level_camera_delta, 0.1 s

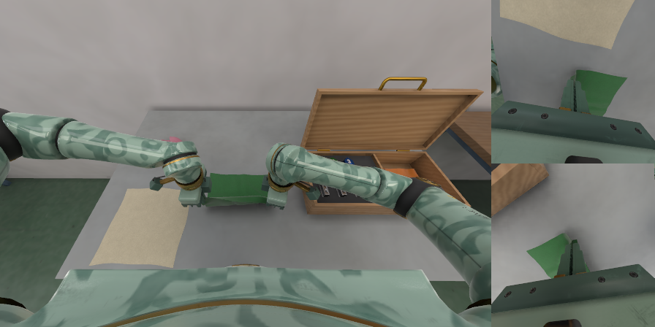R 90 497 211, 0 100 0, -25 0 -97, 2. L -140 492 212, 0 100 0, 1 0 100, 2. Base. Head 0 54. Camera 593, 0 81 58, 100 0 0

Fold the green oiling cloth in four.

R500518480500500500498 L500521480500500500498 E499500
